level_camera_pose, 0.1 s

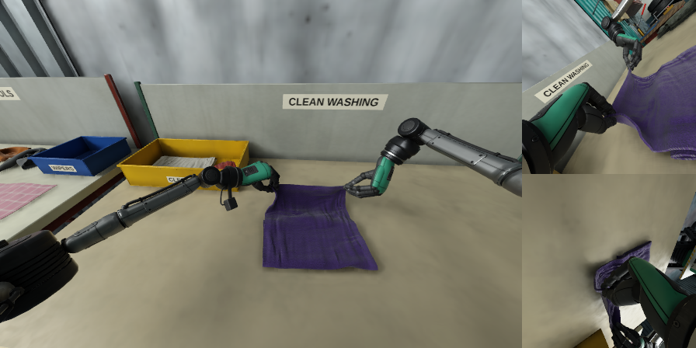R 286 362 446, -66 60 45, 8 65 -76, 0, tips 14 41 124, 23 50 126, 3 50 126, -13 47 122, -28 49 110. L 39 365 453, 49 81 33, -77 58 -26, 0, tips 13 -36 125, 19 -52 126, 4 -50 126, -13 -47 122, -28 -49 110. Base. Head 6 24. Camera 1267, -1 56 83, 100 2 0
R572591362434560545508565424000t500500500i500500500m500500500r500500500l500500500 L510591363549581533423558474000t500500500i500500500m500500500r500500500l500500500 B500500500 E500500

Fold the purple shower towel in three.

R571595366435559548507568427000t503521491i497486494m501495498l500501500 L510595368547581535425557468000t504476490i500514494m500507496
